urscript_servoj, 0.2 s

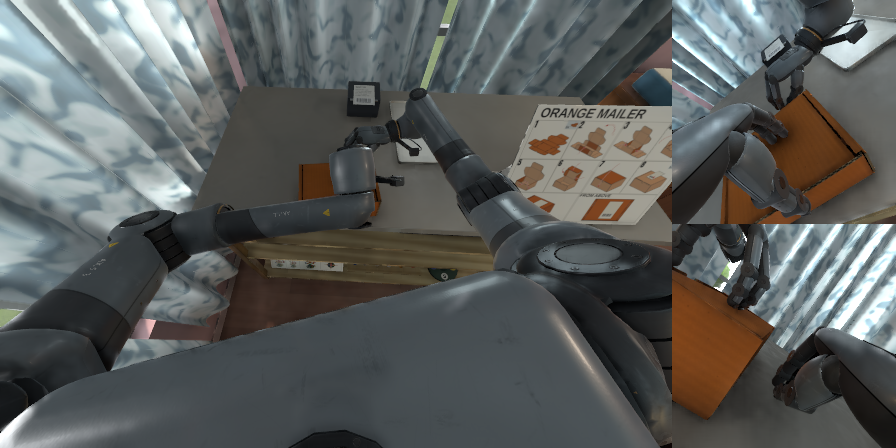R joints 37 35 -14 55 113 -85 -85, 610 -188 816, 0 59 -80, 11 80 59, 0, tips 16 41 123, 24 52 125, 6 51 125, -13 51 121. L joints 56 17 -75 110 20 -94 85, 456 -138 875, 1 1 -100, -98 18 -1, 81, tips 17 2 124, 28 -95 125, 6 -97 124, -17 -95 121. Torso joints 619. Base. Head -14 62. Camera 112 -16 1354, 46 -11 -88, -24 -97 0
servoj([0.6477, 0.6045, -0.2486, 0.9637, 1.9699, -1.4781, -1.4841]) # right
rq_move(255) # right
set_thumb([0.016, 0.041, 0.123]) # right
set_index([0.024, 0.052, 0.125]) # right
set_middle([0.006, 0.051, 0.125]) # right
set_ring([-0.013, 0.051, 0.121]) # right
servoj([0.9689, 0.3010, -1.3138, 1.9179, 0.3425, -1.6407, 1.4751]) # left
rq_move(39) # left
set_thumb([0.017, 0.002, 0.124]) # left
set_index([0.028, -0.095, 0.125]) # left
set_middle([0.006, -0.097, 0.124]) # left
set_ring([-0.017, -0.095, 0.121]) # left
set_torso([0.619])
set_base([0.000, 0.000, 0.0000])
set_head([-0.2456, 1.0812])

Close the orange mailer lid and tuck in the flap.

servoj([0.6496, 0.6039, -0.2486, 0.9598, 1.9698, -1.4792, -1.4854]) # right
set_thumb([0.017, 0.043, 0.122]) # right
set_index([0.024, 0.049, 0.124]) # right
set_middle([0.006, 0.051, 0.124]) # right
set_ring([-0.013, 0.052, 0.121]) # right
servoj([0.9649, 0.2997, -1.3164, 1.9122, 0.3471, -1.6365, 1.4746]) # left
rq_move(45) # left
set_middle([0.006, -0.091, 0.125]) # left
set_ring([-0.017, -0.096, 0.121]) # left
